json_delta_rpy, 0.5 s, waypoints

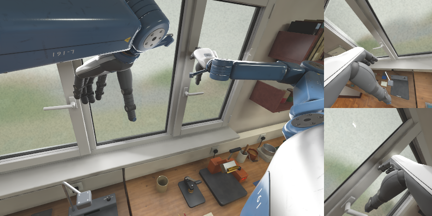R 557 -645 1731, 37 -63 -69, 52 -47 71, 136, tips 21 -16 175, 30 143 179, 6 149 178, -18 150 173, -40 147 146. L 606 -68 1727, 2 -1 -100, -100 4 -2, 136, tips 21 15 175, 30 -148 177, 6 -149 178, -18 -150 173, -40 -147 146. Camera 275 216 1984, 41 -75 -52, -84 -53 9

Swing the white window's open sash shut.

{"right": {"position": {"x": -5.7, "y": -18.3, "z": -57.7}, "rotation": {"roll": -7.4, "pitch": -13.0, "yaw": -0.3}, "thumb": {"thumb_x": -0.1, "thumb_y": 0.3, "thumb_z": 0.1}, "index": {"index_x": 1.4, "index_y": 15.3, "index_z": -6.0}, "middle": {"middle_x": 0.1, "middle_y": -0.2, "middle_z": 0.0}, "ring": {"ring_x": 0.0, "ring_y": -0.1, "ring_z": 0.0}, "little": {"little_x": 0.0, "little_y": -0.1, "little_z": 0.0}}, "left": {"position": {"x": 57.1, "y": 17.1, "z": -29.9}, "rotation": {"roll": -3.2, "pitch": -7.8, "yaw": -11.8}}}
